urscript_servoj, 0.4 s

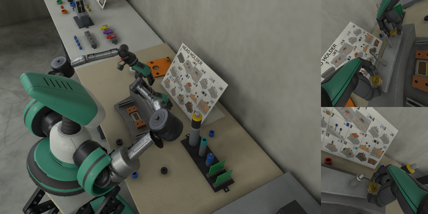R joints 146 24 -118 109 88 -86 114, 530 -80 159, 1 -1 -100, 79 -61 1, 39, tips 15 20 125, 24 73 125, 7 74 126, -10 40 66, -21 39 59. L joints 109 46 -82 88 106 -66 -22, 601 115 160, 0 -1 -100, -46 89 -1, 38, tips 15 -20 124, 24 -73 125, 6 -73 125, -10 -40 64, -21 -38 58. Torso joints 143. Base. Camera -130 -701 1168, 49 46 -74, 68 -73 -1
servoj([2.5524, 0.4208, -2.0649, 1.8996, 1.5372, -1.4975, 1.9961]) # right
rq_move(152) # right
set_thumb([0.015, 0.020, 0.125]) # right
set_index([0.024, 0.073, 0.125]) # right
set_middle([0.007, 0.074, 0.126]) # right
set_ring([-0.010, 0.040, 0.066]) # right
set_little([-0.021, 0.039, 0.059]) # right
servoj([1.9104, 0.8004, -1.4283, 1.5307, 1.8508, -1.1543, -0.3837]) # left
rq_move(154) # left
set_thumb([0.015, -0.020, 0.124]) # left
set_index([0.024, -0.073, 0.125]) # left
set_middle([0.006, -0.073, 0.125]) # left
set_ring([-0.010, -0.040, 0.064]) # left
set_little([-0.021, -0.038, 0.058]) # left
set_torso([0.143])
set_base([0.000, 0.000, 0.0000])

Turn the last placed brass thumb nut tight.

servoj([2.5294, 0.7353, -2.0448, 2.0615, 1.4063, -1.0797, 1.2203]) # right
set_index([0.024, 0.074, 0.125]) # right
set_little([-0.021, 0.040, 0.059]) # right
servoj([2.0806, 0.8179, -1.6167, 1.7960, 1.3307, -1.1672, 0.7657]) # left
set_thumb([0.016, -0.019, 0.124]) # left
set_index([0.024, -0.072, 0.125]) # left
set_middle([0.006, -0.074, 0.125]) # left
set_ring([-0.010, -0.041, 0.066]) # left
set_little([-0.021, -0.039, 0.059]) # left
set_base([0.000, 0.000, -0.0001])
